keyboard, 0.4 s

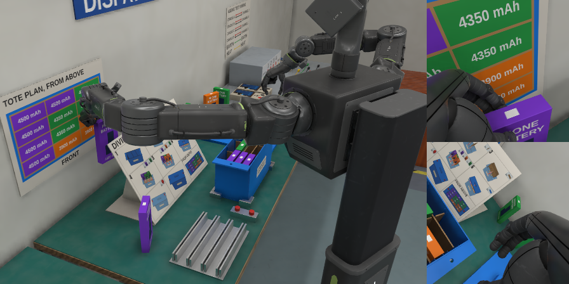R 238 535 1429, 0 100 0, -100 0 7, 36, tips 12 15 105, 20 64 105, 5 64 106, -8 34 55, -18 32 50. L -352 553 1161, 25 87 43, 86 0 -50, 17, tips 13 -22 104, 20 -52 105, 5 -52 105, -8 -35 48, -17 -32 45. Base. Camera 839, 1 47 88, 100 -2 0

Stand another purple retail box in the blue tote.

L> d45 r60 w55 l1 x15
